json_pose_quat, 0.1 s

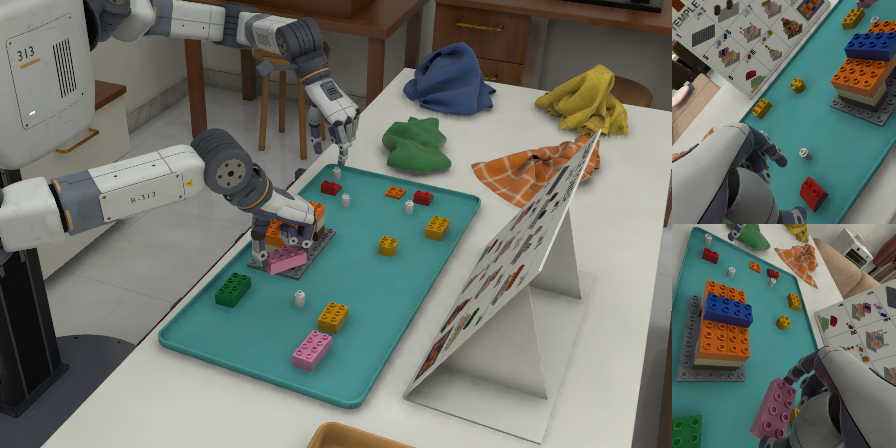R 607 -79 95, 0 -1 -100, 55 83 0, 38, tips 15 10 124, 15 83 125, 7 44 66, -10 41 58, -22 41 53. L 531 275 87, 0 -1 -100, -92 39 0, 30, tips 15 -16 124, 15 -78 126, 6 -44 74, -10 -40 66, -21 -39 59. Camera 1073 -1005 800, -32 78 -53, 92 39 2
{"right": {"position": [0.607, -0.079, 0.095], "rotation": [0.001, 0.290, 0.957, -0.003], "gripper": 0.038, "thumb": [0.015, 0.010, 0.124], "index": [0.015, 0.083, 0.125], "middle": [0.007, 0.044, 0.066], "ring": [-0.010, 0.041, 0.058], "little": [-0.022, 0.041, 0.053]}, "left": {"position": [0.531, 0.275, 0.087], "rotation": [0.003, 0.554, -0.833, 0.003], "gripper": 0.030, "thumb": [0.015, -0.016, 0.124], "index": [0.015, -0.078, 0.126], "middle": [0.006, -0.044, 0.074], "ring": [-0.010, -0.040, 0.066], "little": [-0.021, -0.039, 0.059]}}

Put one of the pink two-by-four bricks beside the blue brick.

{"right": {"position": [0.593, -0.052, 0.106], "rotation": [0.001, 0.416, 0.909, -0.003], "gripper": 0.023, "thumb": [0.016, 0.034, 0.121], "index": [0.017, 0.059, 0.122], "middle": [0.006, 0.043, 0.064], "little": [-0.021, 0.041, 0.052]}, "left": {"position": [0.527, 0.312, 0.071], "rotation": [0.002, 0.648, -0.762, 0.003], "thumb": [0.015, -0.015, 0.124], "middle": [0.006, -0.044, 0.073], "ring": [-0.010, -0.040, 0.067]}}
